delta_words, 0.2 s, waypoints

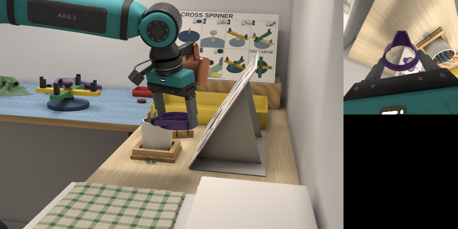R 21 274 1068, 19 96 19, -73 1 68, 88. Camera 422, 1 24 97, 100 -3 0

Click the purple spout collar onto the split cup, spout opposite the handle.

R left 16 up 5 away 34 ccw 11 close 10
